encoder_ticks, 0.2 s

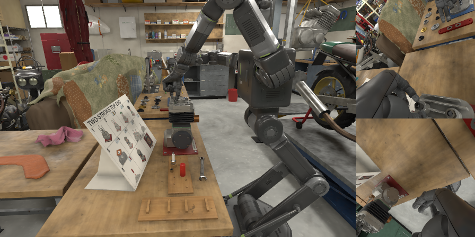R joints 103 71 -109 81 -32 88 -101, 410 -306 264, -26 97 0, 2 1 -100, 66, tips 15 6 124, 24 87 125, 6 88 126, -10 40 66, -21 39 59. L joints 149 9 -147 118 121 -8 27, 412 4 256, 0 1 -100, -67 74 1, 9, tips 16 -30 125, 15 -64 126, 6 -43 74, -10 -40 66, -21 -39 60. Torso joints 296. Base. Camera 364 1035 499, 3 -94 -33, -100 -3 -2
3217,2852,808,2975,1679,3054,902,66,15,6,124,24,87,125,6,88,126,-10,40,66,-21,39,59,3746,2151,378,3385,3424,1960,2353,9,16,-30,125,15,-64,126,6,-43,74,-10,-40,66,-21,-39,60,296,0,0,2048

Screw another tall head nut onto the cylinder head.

3218,2853,808,2976,1679,3054,902,66,14,6,125,24,87,125,6,88,125,-10,40,65,-21,39,59,3783,2094,353,3404,3139,1984,2749,9,16,-30,125,15,-64,125,6,-44,74,-10,-40,65,-21,-40,60,295,0,0,2048
